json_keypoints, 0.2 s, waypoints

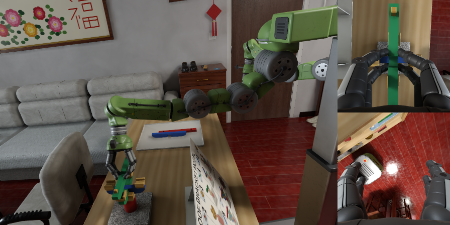R 635 41 250, 1 4 -100, 82 -58 -1, 126, tips 18 -74 147, 18 74 147, -18 74 147, -18 -74 147. L -10 820 201, -44 6 -90, 13 99 0, 15, tips 18 14 147, 18 -17 146, -18 -16 146, -18 14 146. Base. Camera -649 646 705, 91 -4 -40, -10 -99 -12
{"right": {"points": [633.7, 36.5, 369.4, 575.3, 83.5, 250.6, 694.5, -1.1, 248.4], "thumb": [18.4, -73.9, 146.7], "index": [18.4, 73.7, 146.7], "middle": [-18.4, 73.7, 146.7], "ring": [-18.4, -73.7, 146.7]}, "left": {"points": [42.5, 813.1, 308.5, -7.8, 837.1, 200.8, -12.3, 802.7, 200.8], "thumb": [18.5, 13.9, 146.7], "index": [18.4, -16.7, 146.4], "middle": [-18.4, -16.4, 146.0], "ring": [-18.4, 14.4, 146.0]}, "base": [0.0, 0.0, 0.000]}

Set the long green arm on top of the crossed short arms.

{"right": {"points": [634.4, 35.6, 369.0, 575.9, 82.7, 250.3, 695.0, -1.9, 248.0], "thumb": [18.4, -73.8, 146.7], "index": [18.4, 73.6, 146.7], "ring": [-18.4, -73.6, 146.7]}, "left": {"points": [45.0, 813.0, 299.3, -6.5, 829.8, 191.8, -9.1, 809.9, 191.8], "thumb": [18.5, 2.1, 141.7], "index": [18.4, 1.1, 139.5], "middle": [-18.4, -0.7, 140.1], "ring": [-18.4, -0.5, 140.0]}}
